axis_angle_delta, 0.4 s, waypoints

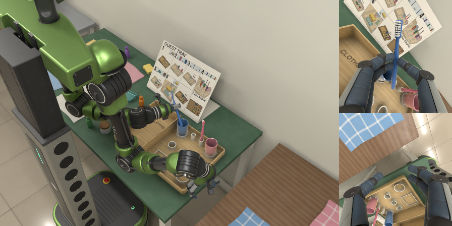R 195 -590 182, 0 0 -100, -91 42 0, 54, tips 0 -36 146, 12 35 146, -12 35 146. L 433 -196 196, 83 20 -53, 50 -70 52, 5, tips 0 12 145, 12 -10 146, -12 -11 146. Base. Camera -362 -972 1312, 49 49 -72, 72 -70 0

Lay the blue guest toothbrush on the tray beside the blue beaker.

right position: 0.0 0.0 0.0; thumb: 0.0 0.0 0.0; index: 0.0 0.0 0.0; middle: 0.0 0.0 0.0
left position: -0.7 -8.6 -0.4; rotation: 0.61 -0.47 -0.63 21.8; gripper: 0.0; thumb: 0.0 -0.4 -0.1; index: 0.0 0.3 -0.1; middle: 0.0 0.4 -0.2
base: 0.0 0.0 0.0
